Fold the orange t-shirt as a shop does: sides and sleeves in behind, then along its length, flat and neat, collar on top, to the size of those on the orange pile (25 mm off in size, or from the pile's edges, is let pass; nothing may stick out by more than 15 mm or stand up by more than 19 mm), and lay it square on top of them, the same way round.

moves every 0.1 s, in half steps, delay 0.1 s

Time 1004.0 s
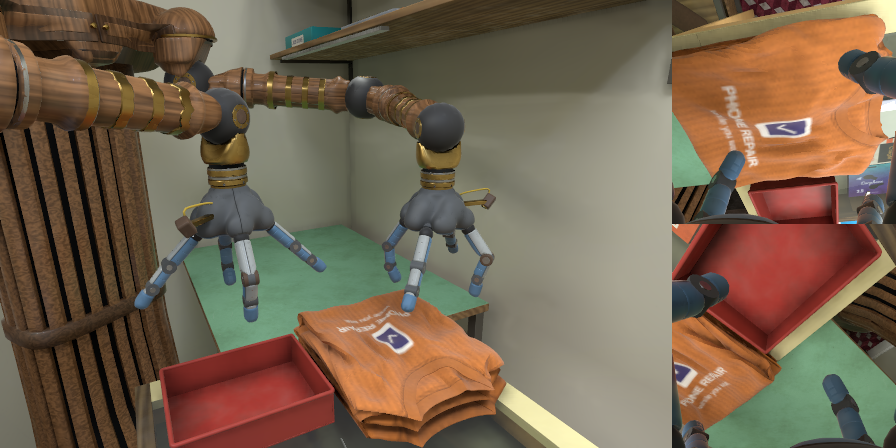C516 R457574412500600500457500590129t500425679i646500658m500574679r354500657e395486331 L543581435500600500588500452129t500574679i646500657m500426679r356500659e517496536

hold
hold
L495502504500502500500t500497500m500503500r498500498
L495504507500506500500t500491500m500508500
L495506509500508500500t500488500m500512500
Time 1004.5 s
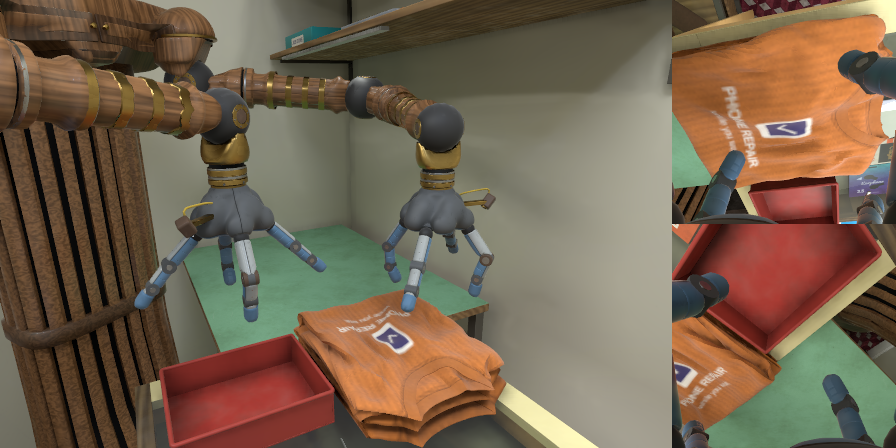C516 R457574412500600500457500590129t500425679i646500658m500574679r354500657e395486331 L543582436500600500587500450122t500571679i646500657m500429679r356500659e517497537

L495508509500510500500t500488500m500512500r498500498
L492508509500510500500t500488500m500512500
L492508509500510500500t500488500m500512500
L493510511500510500500t500488500m500512500
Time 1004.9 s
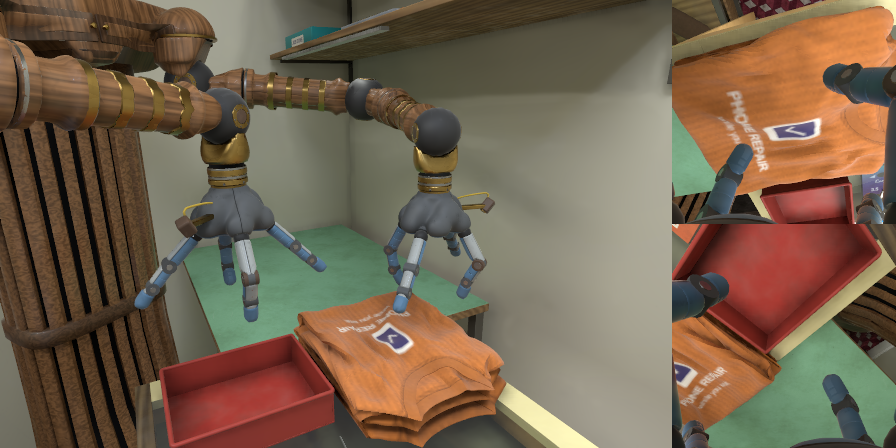C516 R457574412500600500457500590129t500425679i646500658m500574679r354500657e395486331 L542584437500600500583500444092t500555679i646500657m500443679r357500660e517498538

L495510512500512500500t500488500m500513500
L493510514500512500500t500488500m500513500
L493510514500512500500t500493500m500508500
L492510512500512500500t500495499i498500502m500507498r498500498
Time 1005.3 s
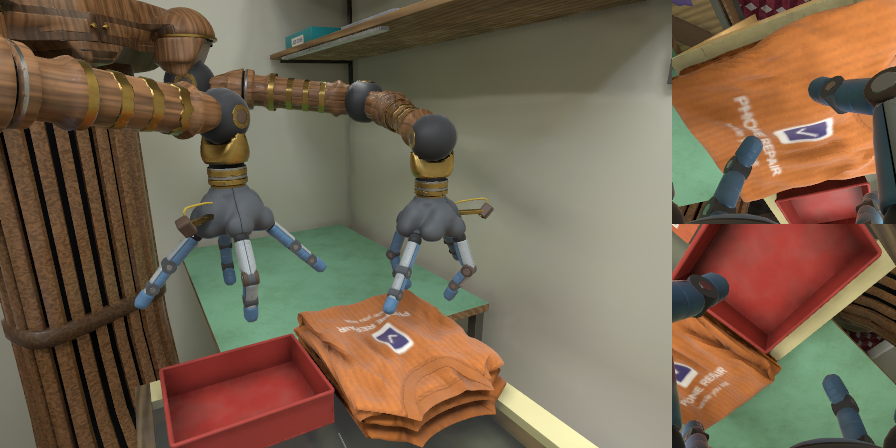C516 R457574412500600500457500590129t500425679i646500658m500574679r354500657e395486331 L541587440500600500577500437063t500540679i646500657m500458679r357500660e516499541

L492510512500512500500t500498500i499500500m500503500r497500497
L493512514500514500500t500497499m500504499r497500497
L493512514500514500500t500492497i497500502m500511496r500500499
L490512513500512500500t500499500i503500497m500501500r496500497e500500503
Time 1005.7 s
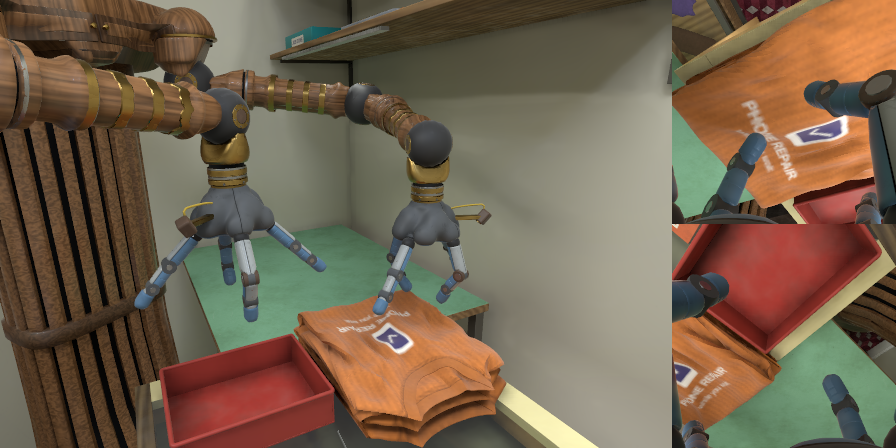C516 R457574412500600500457500590129t500425679i646500658m500574679r354500657e395486331 L540589443500600500570500429052t500536677i640500663m500464677r359500662e516501543

L490512513500512500500t500496499i504500497m500507498r498500498e500500503
L493512514500514500500t500503502i507500494m500496502r494500495
L493512514500514500500i505500496m500497502
L491512515500512500500i503500497
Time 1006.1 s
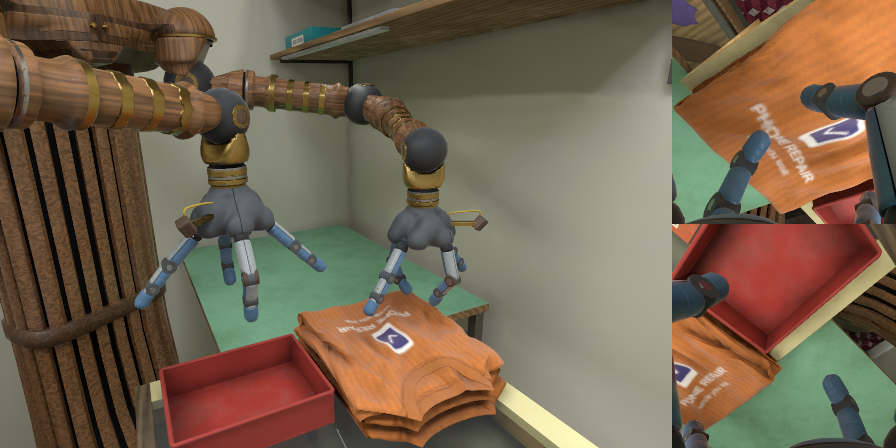C516 R457574412500600500457500590129t500425679i646500658m500574679r354500657e395486331 L538592445500600500563500422051t500536678i645500659m500465678r357500660e516501546

L491512515500512500500
L493512514500512500500t500501500i502500498
L492512512500512500500i504500496
L492512512500510500500i504500496
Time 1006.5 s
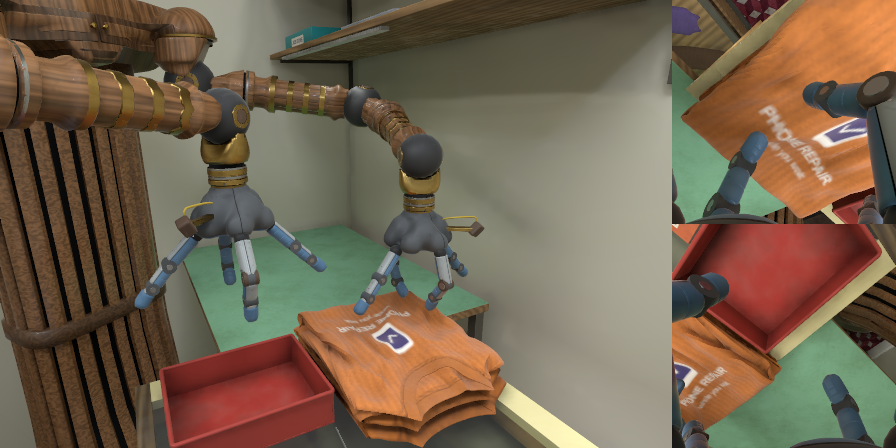C516 R457574412500600500457500590129t500425679i646500658m500574679r354500657e395486331 L537595448500600500555500417054t500537679i643500660m500463679r355500658e515502548

L492510512500510500500
L493508511500510500500
L493508511500508500500i504500496
L493510511500508500500
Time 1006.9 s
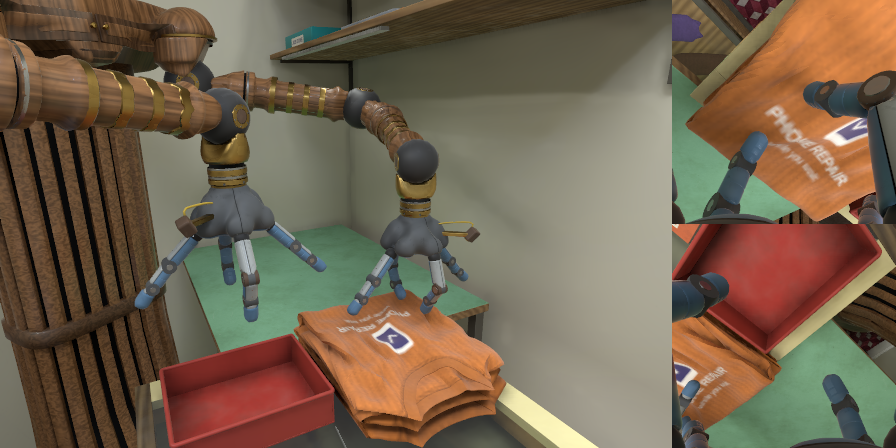C516 R457574412500600500457500590129t500425679i646500658m500574679r354500657e395486331 L536598450500600500549500413054t500537679i643500660m500463679r355500658e515504550

L495508509500508500500
hold
hold
L497498500
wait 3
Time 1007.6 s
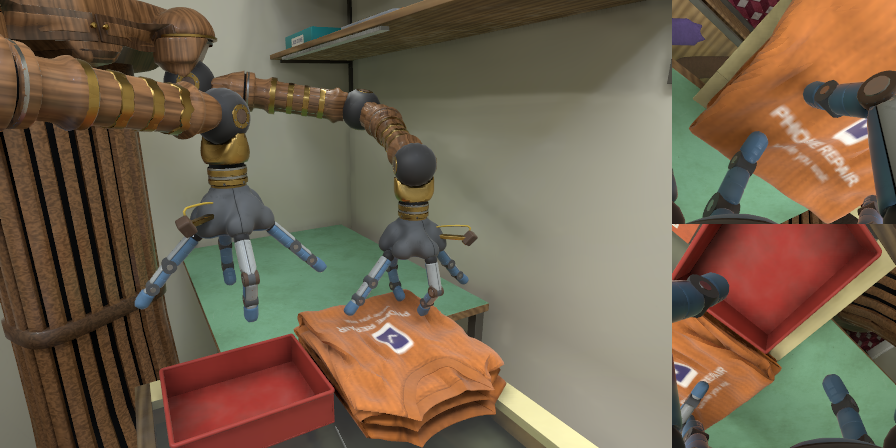C516 R457574412500600500457500590129t500425679i646500658m500574679r354500657e395486331 L535599451500600500546500411054t500537679i643500660m500463679r355500658e515504551

L498504501
L498510501
L497516500
L497518500
L496518501
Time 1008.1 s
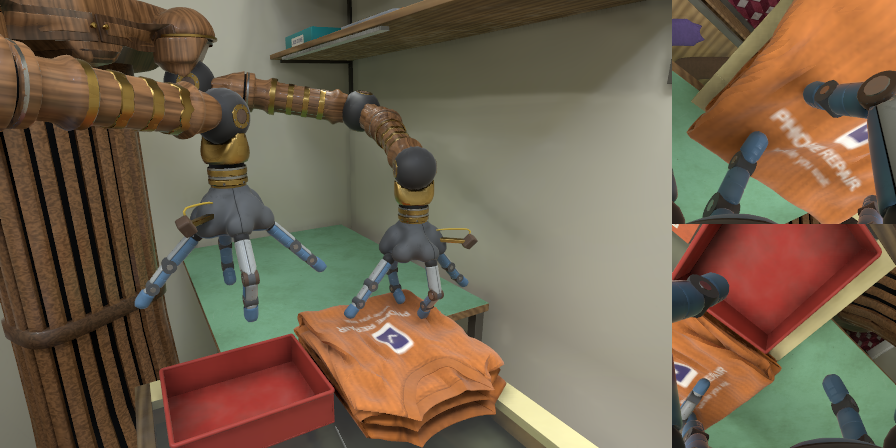C516 R457574412500600500457500590129t500425679i646500658m500574679r354500657e395486331 L535603451499600500546500411054t500537679i643500660m500463679r355500658e514506551

L497518503
L498516501e499506493
L498512501
L497506500
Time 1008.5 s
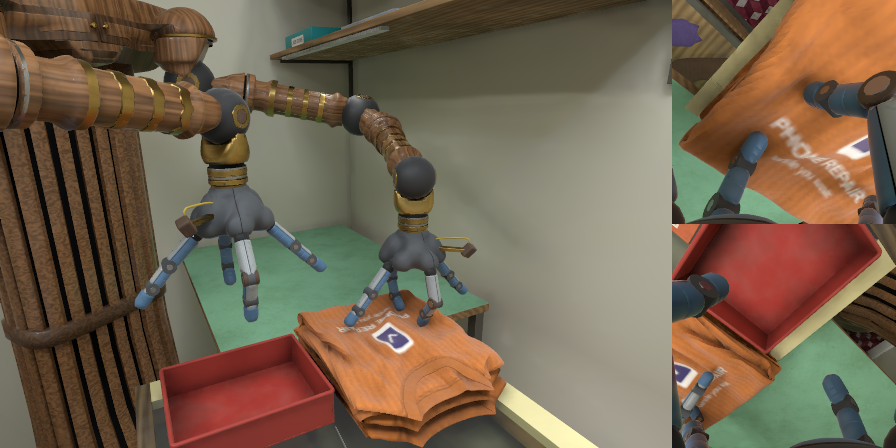C516 R457574412500600500457500590129t500425679i646500658m500574679r354500657e395486331 L535606452499600500546500411054t500537679i643500660m500463679r355500658e514508550

hold
hold
L498502501m499499500
L498504501
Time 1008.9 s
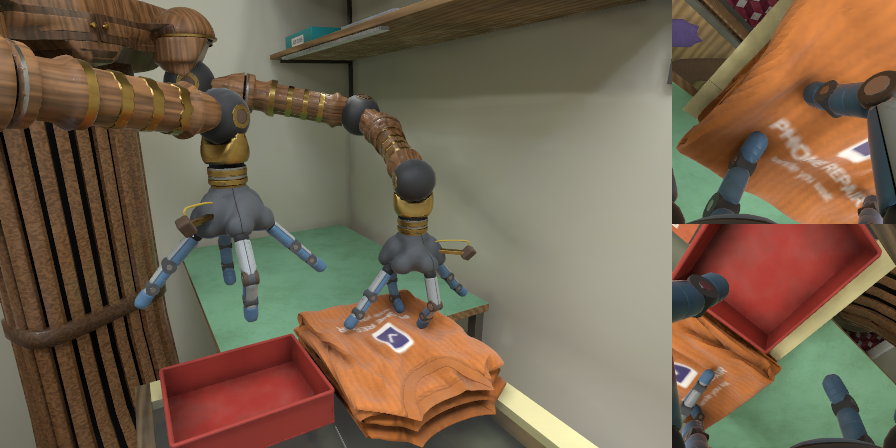C516 R457574412500600500457500590129t500425679i646500658m500574679r354500657e395486331 L535607451500600500546500411054t500537679i643500660m500463679r355500658e514508550

L501504502
L503502503t500500501
L504502505m500499500
L507502505t500501501
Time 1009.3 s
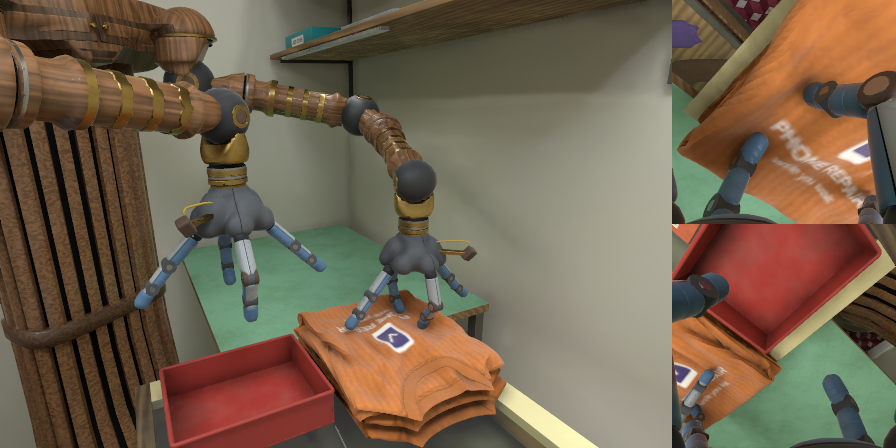C516 R457574412500600500457500590129t500425679i646500658m500574679r354500657e395486331 L536607452500600500546500411054t500536679i643500660m499463679r355500658e514508550

L507502505
L508502506
L508502506
L508502506m502499501
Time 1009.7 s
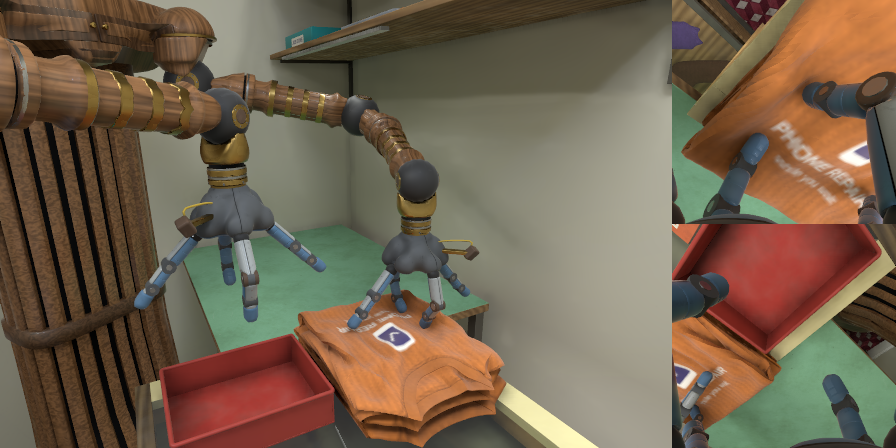C516 R457574412500600500457500590129t500425679i646500658m500574679r354500657e395486331 L537607452499600500546500411054t500536679i643500660m499463678r355500658e514508551

L508502506t500502500
L508502506
L507504505m503499501
L504504505t500502501
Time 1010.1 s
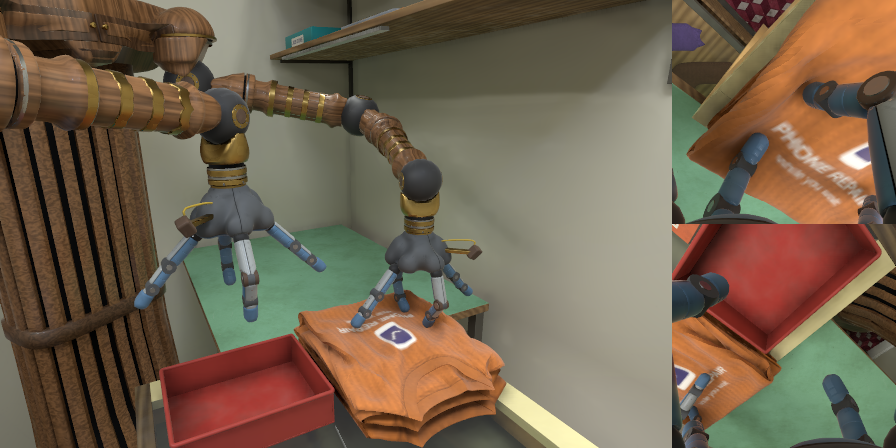C516 R457574412500600500457500590129t500425679i646500658m500574679r354500657e395486331 L539607453499600500546500411054t500537678i643500660m499463679r355500658e514508551

L504502505
hold
Lt500502501m504499501
hold
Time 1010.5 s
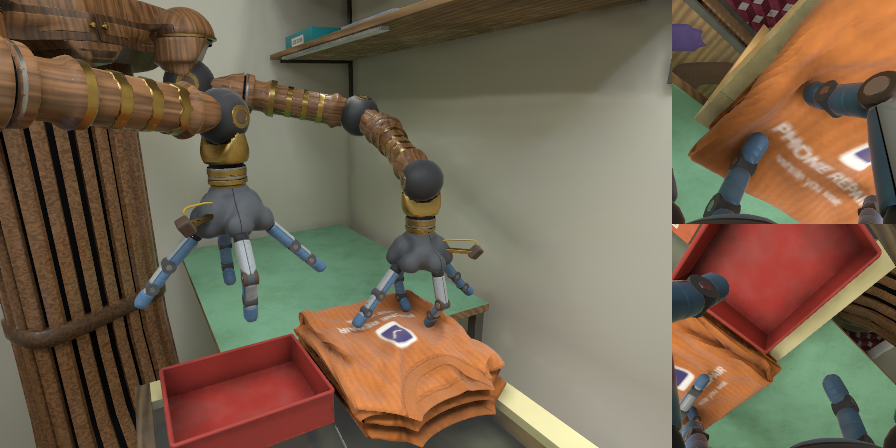C516 R457574412500600500457500590129t500425679i646500658m500574679r354500657e395486331 L539607453499600500546500411055t500537679i643500660m500463679r355500658e514508551

hold
hold
Lt500502501m503498500
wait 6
L500490503t500507501m503494501
L498478501t500514501m503487501
L499472498500498500500t500521500m502480500
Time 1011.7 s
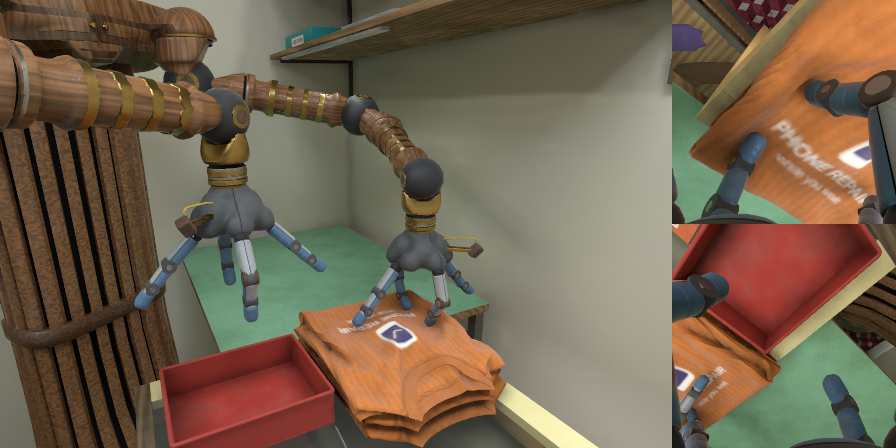C516 R457574412500600500457500590129t500425679i646500658m500574679r354500657e395486331 L539605453500600500546500411066t500544680i643500660m502458679r355500658e514507552

L497468497500496500500t500519499m500476499
L497466497500490500500t500514499m498483499e505480491
L499466496500486500500t500512500m497486500e503482495
L501468494500482500500t500508500
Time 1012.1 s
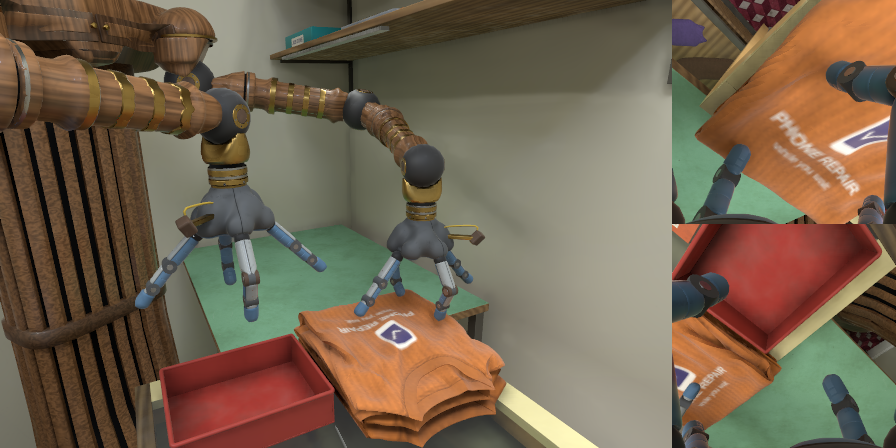C516 R457574412500600500457500590129t500425679i646500658m500574679r354500657e395486331 L540598453500600500552500415111t500565679i643500660m501435679r355500658e515503552

L499470493500482500500
L501472492502482499500
L501472492502480499500
L501476489500482500500
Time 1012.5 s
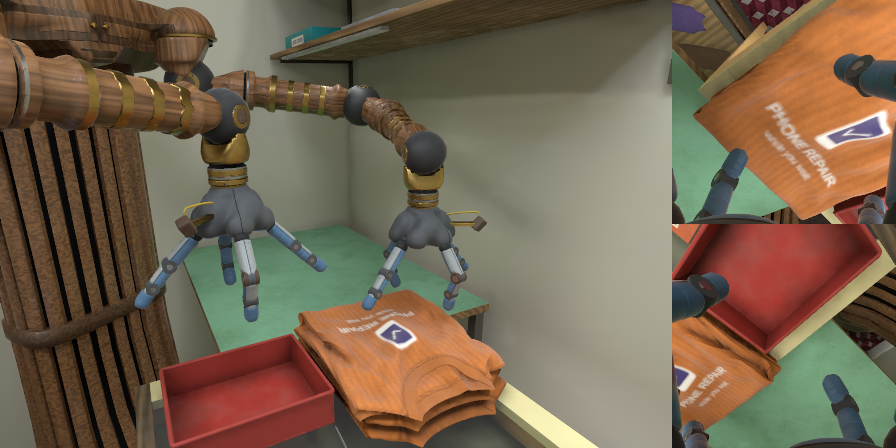C516 R457574412500600500457500590129t500425679i646500658m500574679r354500657e395486331 L540592451500600500564500423120t500570679i643500660m500430679r355500658e515501551

L501480489500482500500
L502482490500484500500
L502484490500484500500
L502488490500486500500
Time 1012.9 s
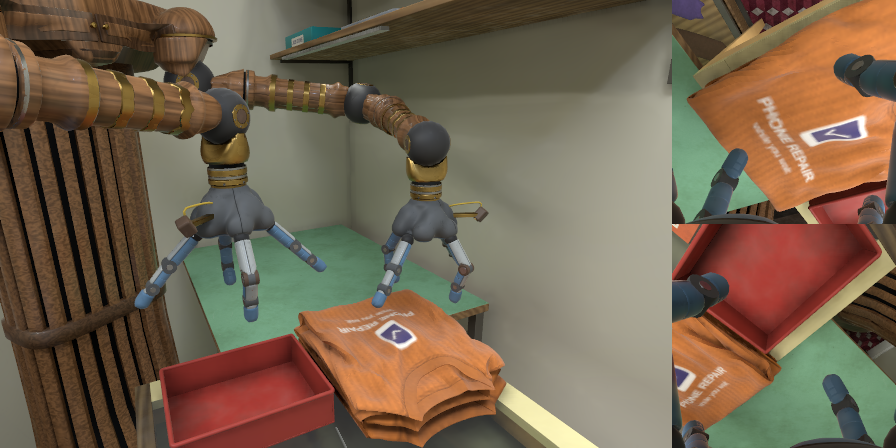C516 R457574412500600500457500590129t500425679i646500658m500574679r354500657e395486331 L541589448500600500574500432120t500570679i643500660m500430679r355500658e516500549

L501490492500488500500e501494486
L499494496
hold
hold
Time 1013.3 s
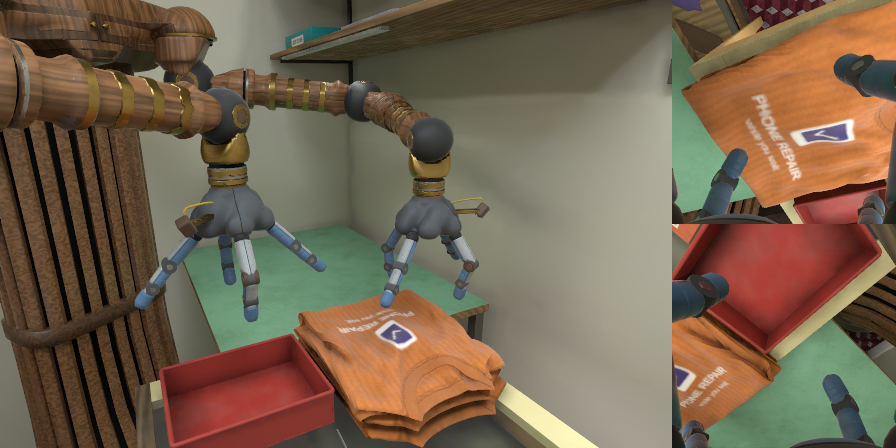C516 R457574412500600500457500590129t500425679i646500658m500574679r354500657e395486331 L541588447500600500577500436120t500570679i643500660m500430679r355500658e516499547

hold
L502494493500498500500
L504492483500494500500
L508488478500492500500
L511488475499490498500
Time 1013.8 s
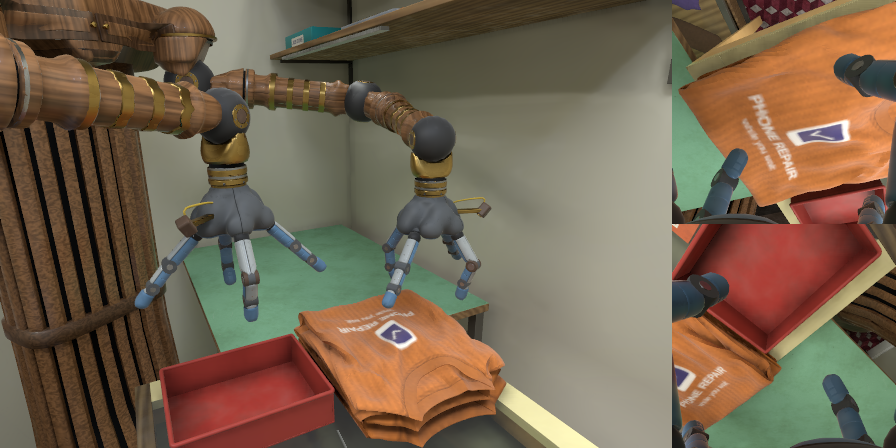C516 R457574412500600500457500590129t500425679i646500658m500574679r354500657e395486331 L542587445500600500579500439120t500570679i643500660m500430679r355500658e516499544

L511486473499490498500
L511484470500488500500
L513484469500488500500
L512484467500488500500
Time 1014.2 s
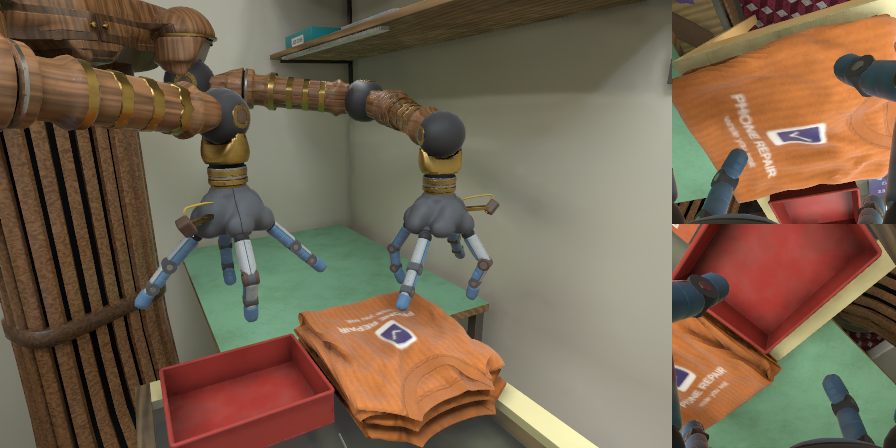C516 R457574412500600500457500590129t500425679i646500658m500574679r354500657e395486331 L546584438499600500584500445120t500570679i643500660m500430679r355500658e517498537

L513484469500488497500e500490459
L511484470500488497500
L511486473499490498500
L510486474500490500500
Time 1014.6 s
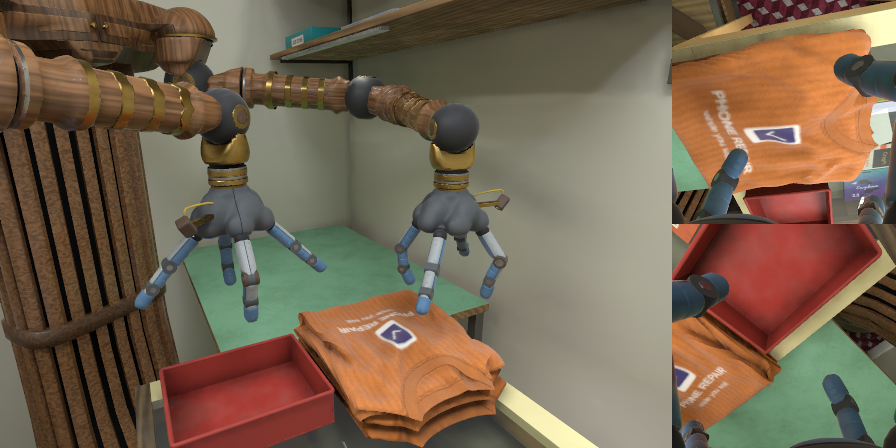C516 R457574412500600500457500590129t500425679i646500658m500574679r354500657e395486331 L549581431500600500588500453120t500570679i643500660m500430679r355500658e517496530

L508488478500492500500
L507490484499494498500
L504494492
hold
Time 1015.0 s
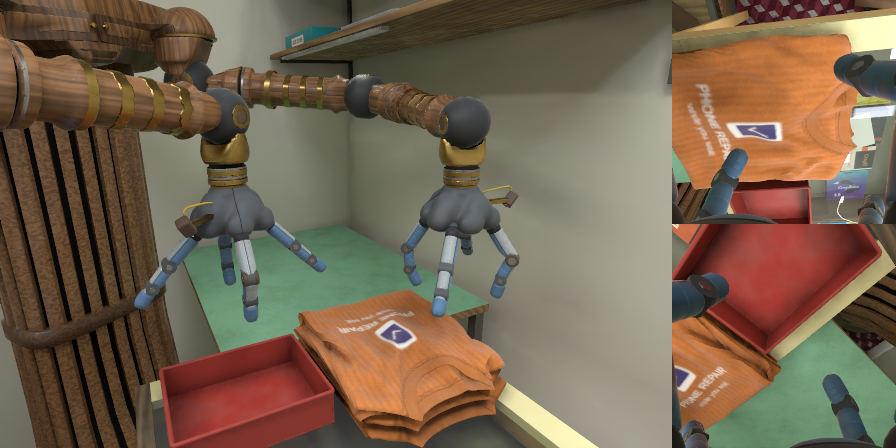C516 R457574412500600500457500590129t500425679i646500658m500574679r354500657e395486331 L551579427500600500591500458120t500570679i643500660m500430679r355500658e516496525

L497498503500500500500
hold
Lt500497500i503500497m500503500
L500502503500502500500t500492500m500508500
L499506506500504500500t500488500m500512500
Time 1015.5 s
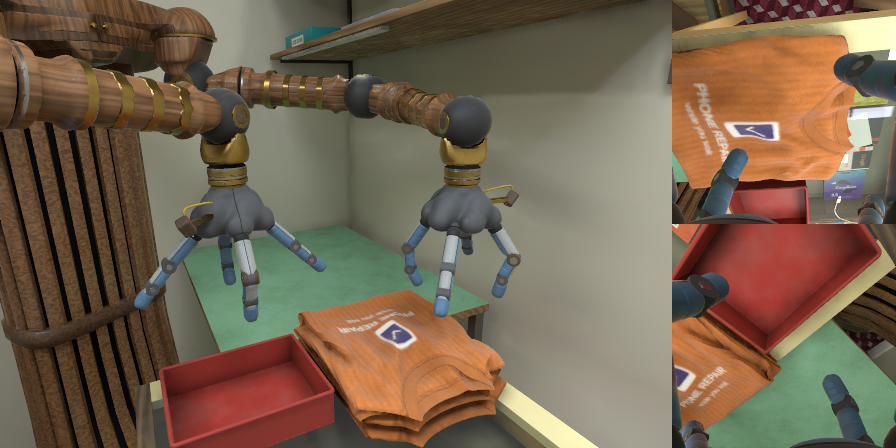C516 R457574412500600500457500590129t500425679i646500658m500574679r354500657e395486331 L551579427500600500591500458117t500568679i643500660m500432679r355500658e516496525

L499508508500506500500t500488500m500512500
L499508508500508500500t500488500m500512500
L499508508500508500500t500488500m500512500
L499510508499508498500t500488500m500513500
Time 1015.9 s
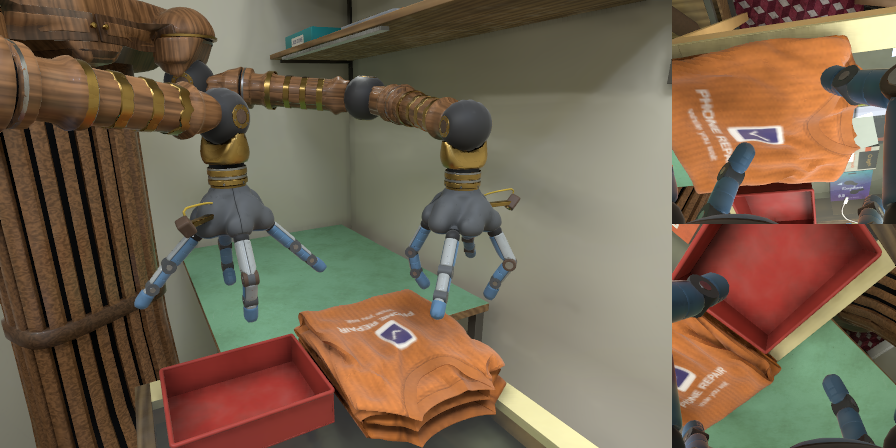C516 R457574412500600500457500590129t500425679i646500658m500574679r354500657e395486331 L551581428500600500589500454087t500553679i642500661m500446679r355500658e516497526

L499510508499508498500t500488500m500513500
L500510510500508500500t500488500m500513500
L500510510500508500500t500488500m500513500
L500512510500510500500t500489500m500513500e499504496
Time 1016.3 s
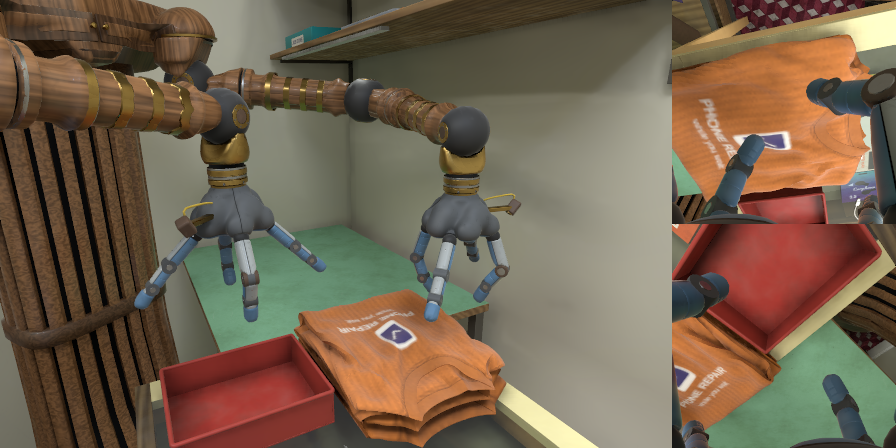C516 R457574412500600500457500590129t500425679i646500658m500574679r354500657e395486331 L552584430500600500585500448052t500535679i642500661m500463679r355500658e516499528

L498512510500510500500t500495498i503500497m500507497r500500499
L499510511500510500500t500498500i504500497m500503499r499500499
L499512511500510500500t500497499m500504498r499500499
L499512508500510500500t500492497i501500499m500512496r500501500
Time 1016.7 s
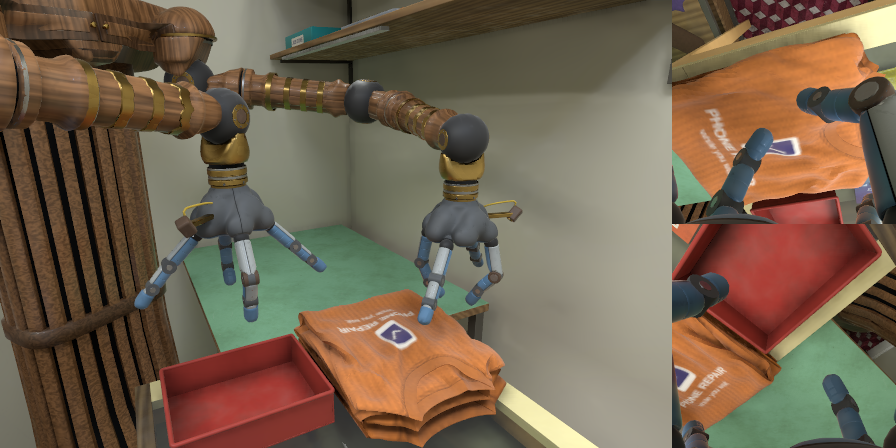C516 R457574412500600500457500590129t500425679i646500658m500574679r354500657e395486331 L552586432500600500581500442039t500530678i644500660m500471678r357500660e516500529

L499514508500510500500t500501500i502500498m500499501r497500497
L499514508500510500500t500497499i498500501m500504498r499500499
L499512508498510501500t500503502i501500499m500495503r496500496
L499512508498510501500t500498499i499500501m500504499r498500498
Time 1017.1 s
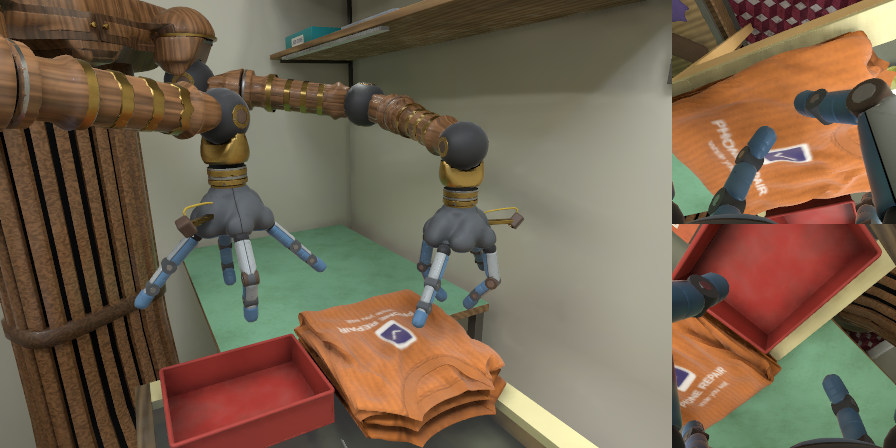C516 R457574412500600500457500590129t500425679i646500658m500574679r354500657e395486331 L552590433499600500576500435030t500526677i644500659m500476676r358500661e516502531

L499512508498510501500t500494497i494500505m500510496r501500501
L499512508498508501500t500502501i501500499m500497501r495500496
L499512508498508501500m500494503r495500496
L498512507500510500500t500505503
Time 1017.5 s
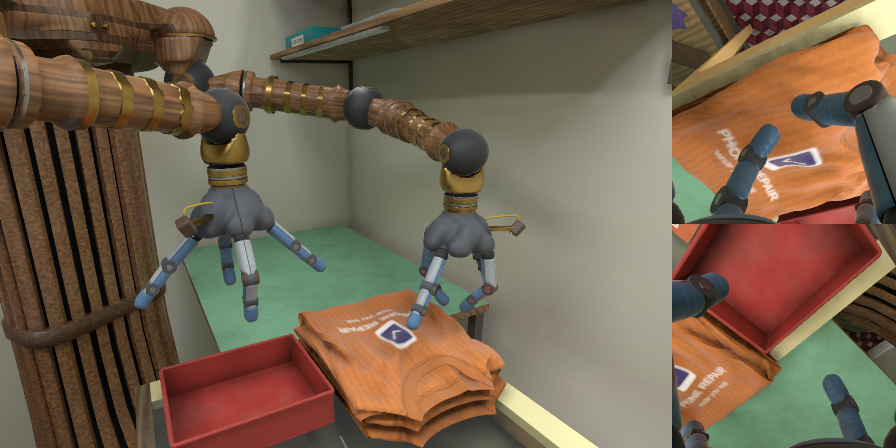C516 R457574412500600500457500590129t500425679i646500658m500574679r354500657e395486331 L553593435498600499572501430027t500525677i643500660m500478676r357500661e516504532

L498510507500510500500
L498510507498508501500
L499510506498508501500r499500499
L498510504498508501500e500504490
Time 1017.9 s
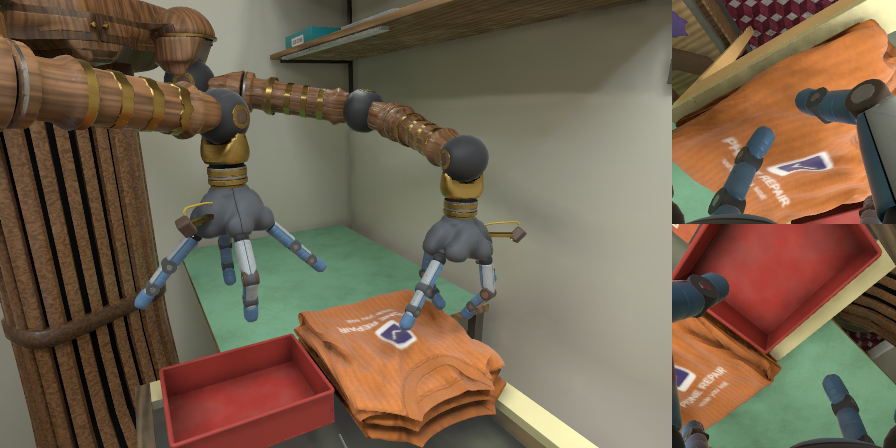C516 R457574412500600500457500590129t500425679i646500658m500574679r354500657e395486331 L553596436497600499567501425035t500528679i645500658m500473679r354500658e515505533

L498508504498508501500
L498506504500506500500
L497506505500506500500
L498506504
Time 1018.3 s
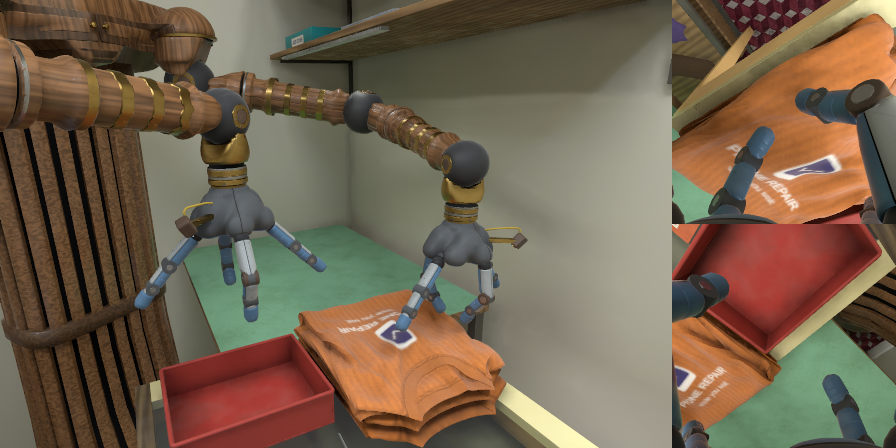C516 R457574412500600500457500590129t500425679i646500658m500574679r354500657e395486331 L553598437497600498562501422036t500528679i645500658m500473679r354500657e515506533

L498504504500502500500
hold
hold
hold
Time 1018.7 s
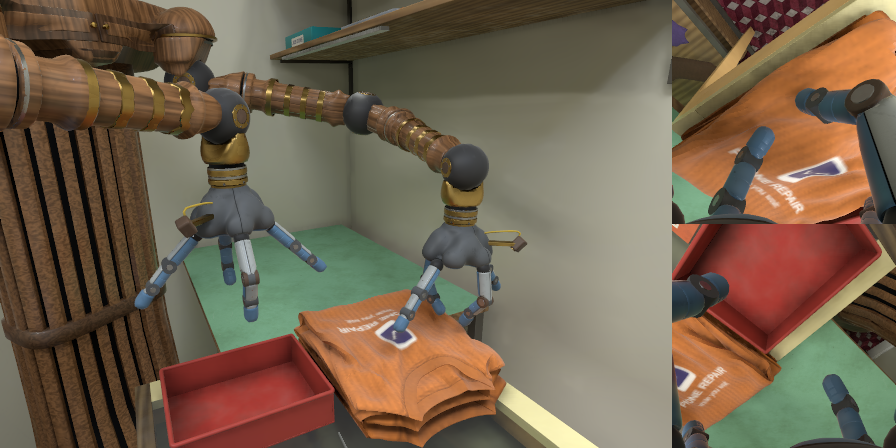C516 R457574412500600500457500590129t500425679i646500658m500574679r354500657e395486331 L553599437496600498561501421036t500528679i645500658m500473679r354500657e515506533

L498504501
L498510501
L498516501
L497520500
L497522500
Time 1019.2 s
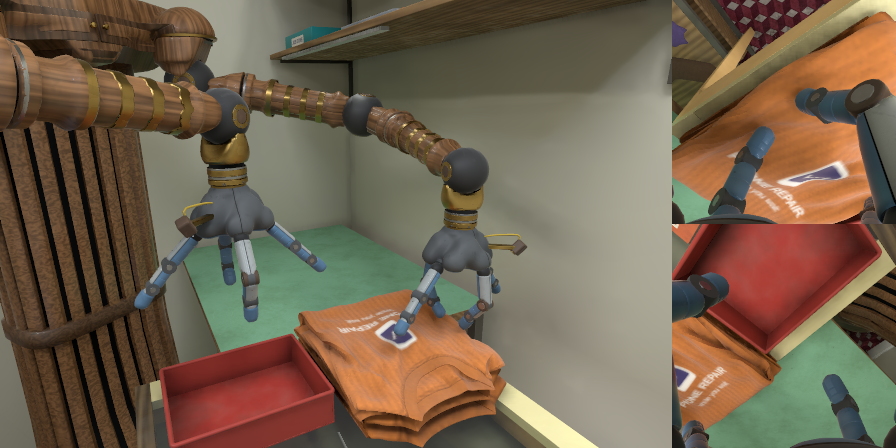C516 R457574412500600500457500590129t500425679i646500658m500574679r354500657e395486331 L553602437496600498561501421036t500528679i645500658m500473679r354500657e515508532

L498520501
L498516501
L497514503
hold
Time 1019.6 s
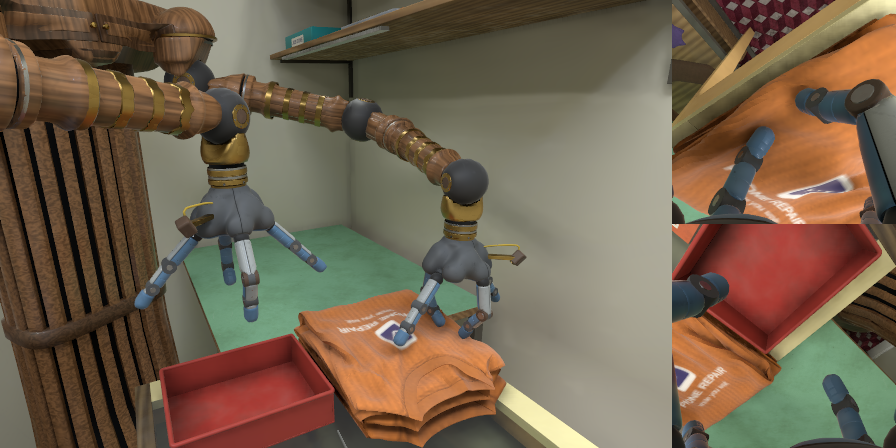C516 R457574412500600500457500590129t500425679i646500658m500574679r354500657e395486331 L553606437496600498561501421035t500528679i645500658m500473679r354500657e514511532

L498502501m500499500
hold
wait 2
L496502501m500498501
L494502499
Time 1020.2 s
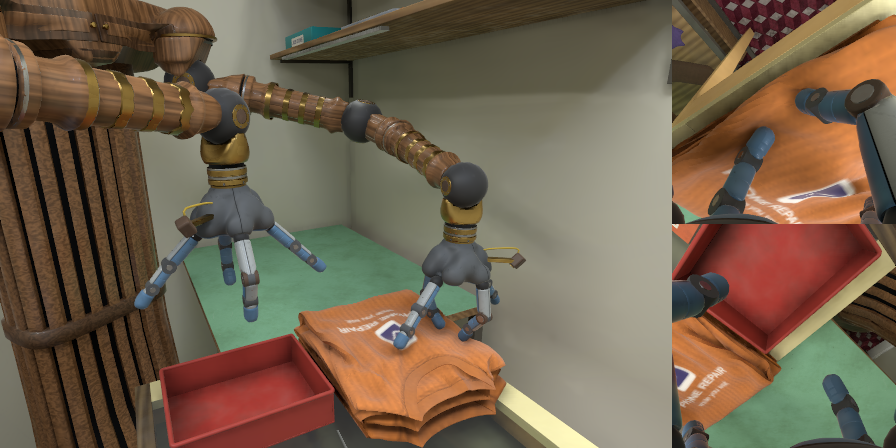C516 R457574412500600500457500590129t500425679i646500658m500574679r354500657e395486331 L553607437496600498561501421035t500528679i645500658m500473678r354500657e514511532

L494500499
L492500499
L490500498
L490500498
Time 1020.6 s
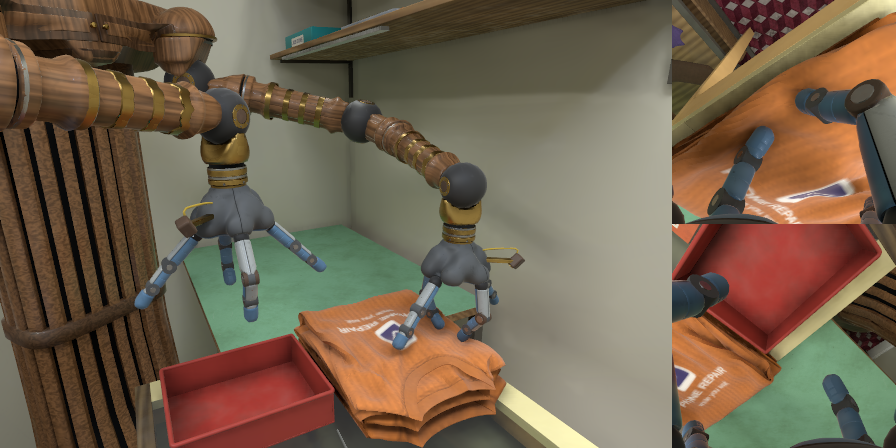C516 R457574412500600500457500590129t500425679i646500658m500574679r354500657e395486331 L552607437496600498561501421035t500528679i645500658m501473678r354500657e514511532

L490500498m498497502
L489500496
L489500496
L489500496e500500490
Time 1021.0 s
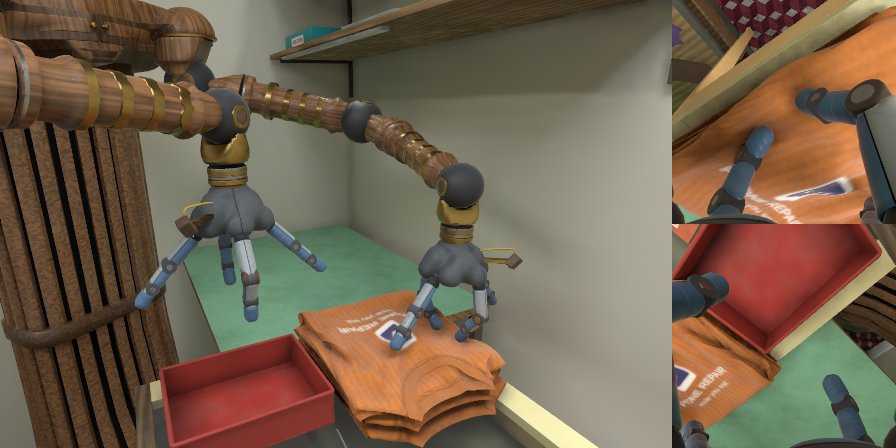C516 R457574412500600500457500590129t500425679i646500658m500574679r354500657e395486331 L551607436496600499561501421035t500528679i645500658m501473679r354500657e514511532

L489502496m497497501e500500490
L490500498e498502494
L490500498e498504491
hold
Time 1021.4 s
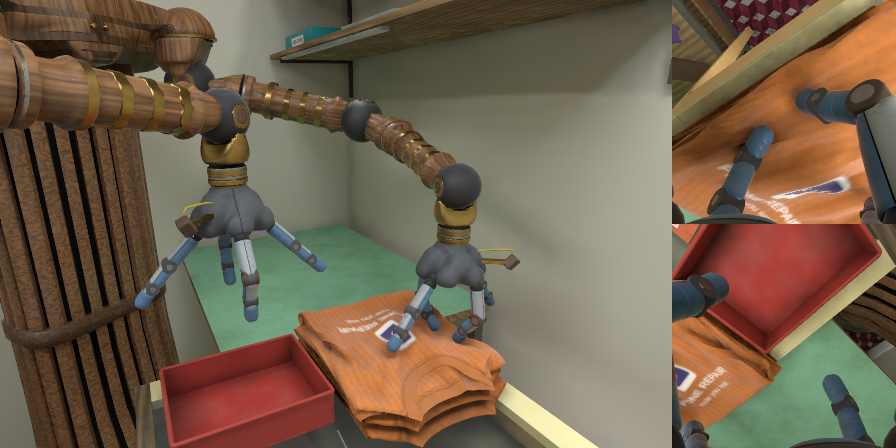C516 R457574412500600500457500590129t500425679i646500658m500574679r354500657e395486331 L550607436497600498561501421036t500528679i645500658m501473679r354500657e514511531

Lm497497501
hold
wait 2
L496488501t500506499m497490501
L496476501t500513499m497483501
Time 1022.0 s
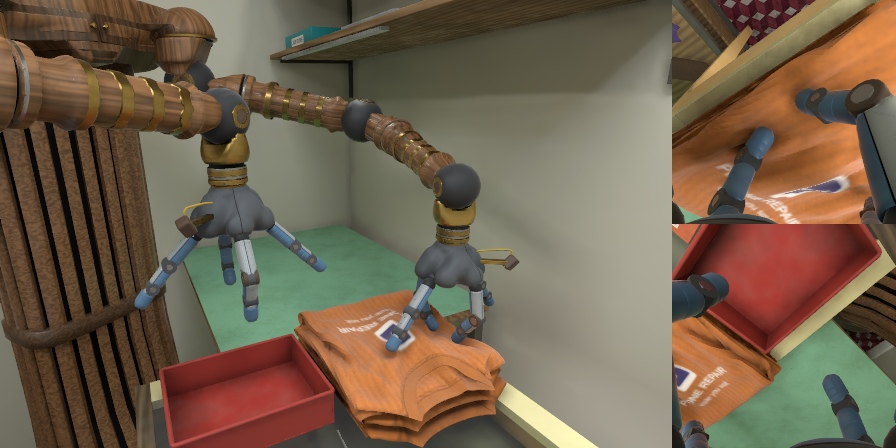C516 R457574412500600500457500590129t500425679i646500658m500574679r354500657e395486331 L549606435496600498561501421039t500529679i645500658m499470679r354500657e514510532

L498468501498498501500t500519499m498477500
L498466501498496501500t500517501m501481500
L498468501500492500500t500515501m502486500
L497470503502488499500t500508501m502494500
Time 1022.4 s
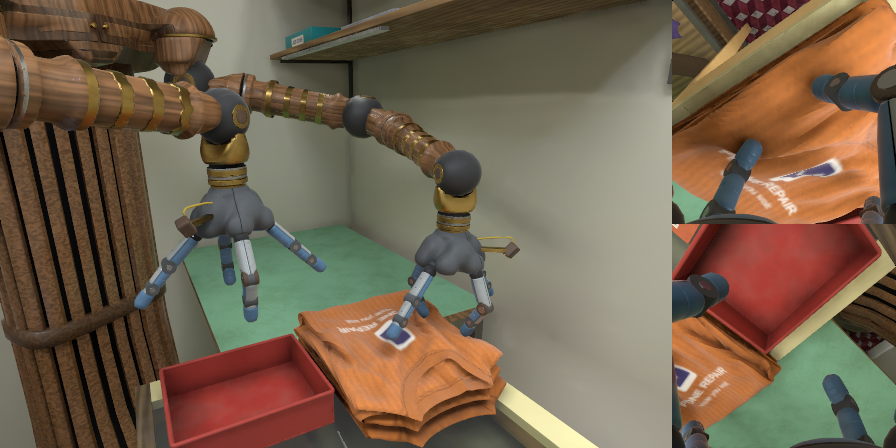C516 R457574412500600500457500590129t500425679i646500658m500574679r354500657e395486331 L549600435496600498564501423083t500551679i645500658m499448679r354500657e515508533

L495470504502486499500t500504500e503482495
L494470505502482499500
L494470508502480499500
L492474512502482499500
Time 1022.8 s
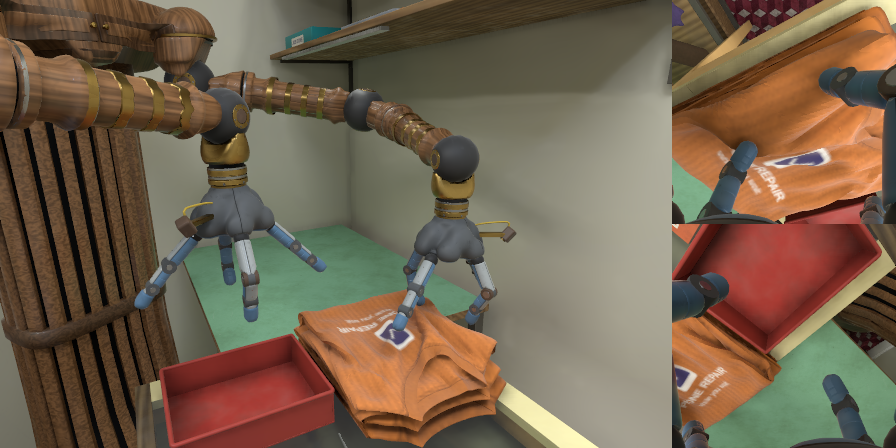C516 R457574412500600500457500590129t500425679i646500658m500574679r354500657e395486331 L548594436498600498573501432089t500555679i645500658m499446679r354500657e516504535

L491474515502482499500
L490476516502482499500
L490478516502482499500
L490482516502482499500
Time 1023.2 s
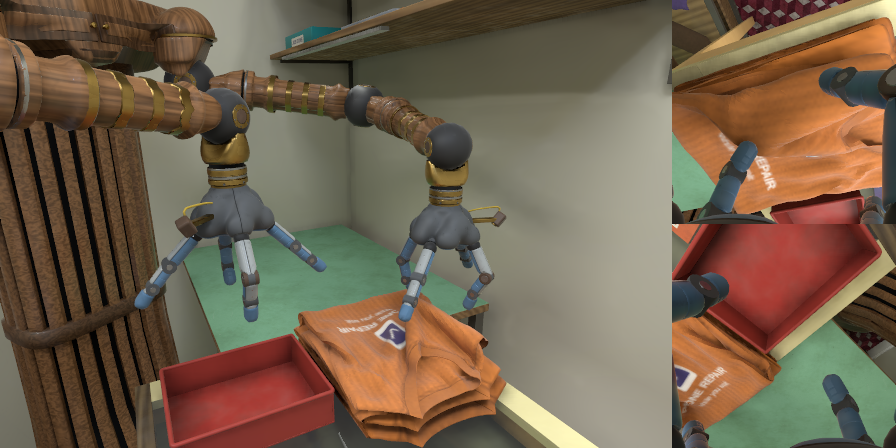C516 R457574412500600500457500590129t500425679i646500658m500574679r354500657e395486331 L547589440499600499582500443089t500555679i645500658m499446679r354500657e516501539

L488486517500484500500
L487490516500486500500e500492510
L490492516502486499500
L491492515502488499500
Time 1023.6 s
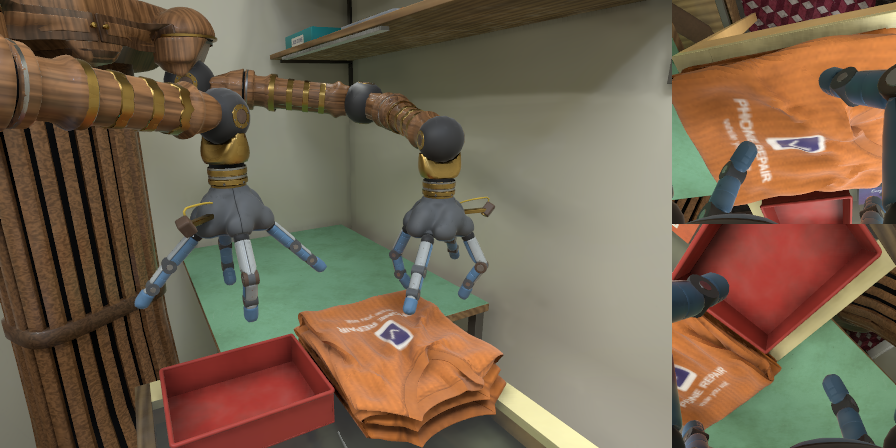C516 R457574412500600500457500590129t500425679i646500658m500574679r354500657e395486331 L545587443500600500588500453089t500555679i645500658m499446679r354500657e516499543

hold
L495496504
L496498501
hold
hold
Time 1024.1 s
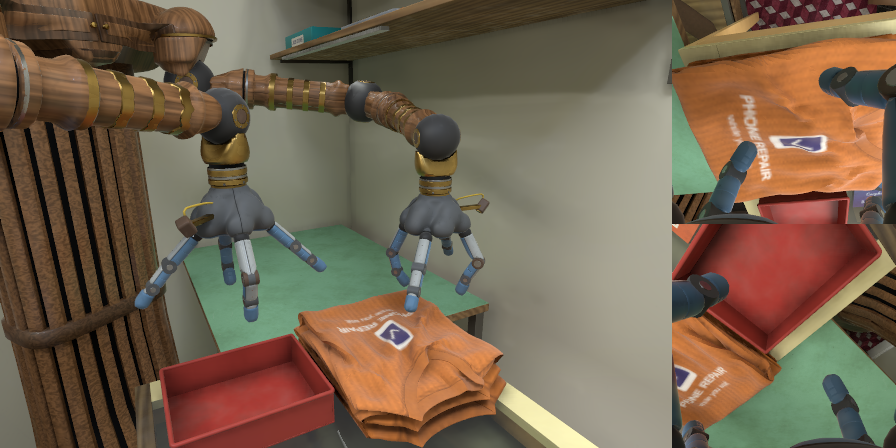C516 R457574412500600500457500590129t500425679i646500658m500574679r354500657e395486331 L544586444500600500589500455089t500555679i645500658m499446679r354500657e516499544

hold
L502496493t500505500m501495500
L506492485500498500500t500511500m501489500
L506490479t500514500m500486500
L509488477500498500500m500489500
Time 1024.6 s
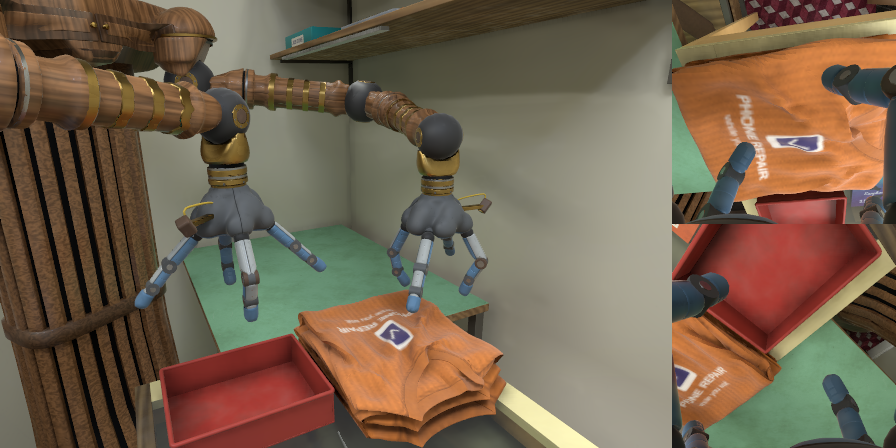C516 R457574412500600500457500590129t500425679i646500658m500574679r354500657e395486331 L545585442500600500590500456104t500562679i645500658m500439679r354500657e516499541

L511488475500496500500
L511488473
L511486470500496500500
L511484470
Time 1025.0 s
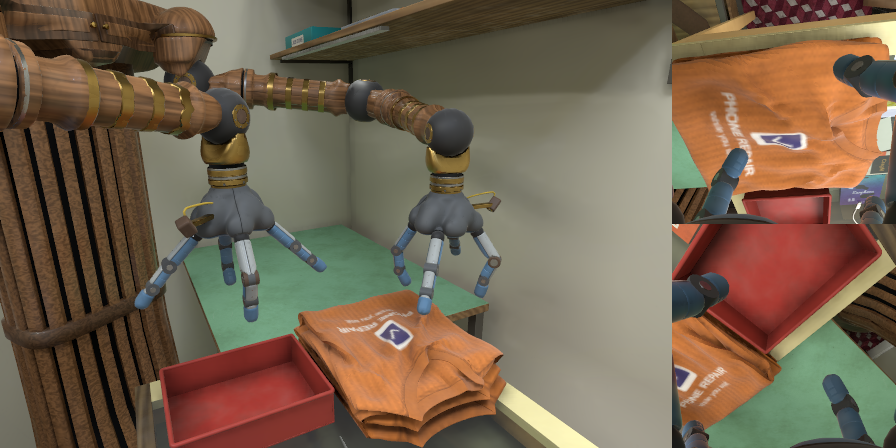C516 R457574412500600500457500590129t500425679i646500658m500574679r354500657e395486331 L548583436500600500591500458119t500569679i645500658m500431679r354500657e517498534

L513486471499496498500
L511488473
L510488474500498497500e498490457
L508488475502498499500
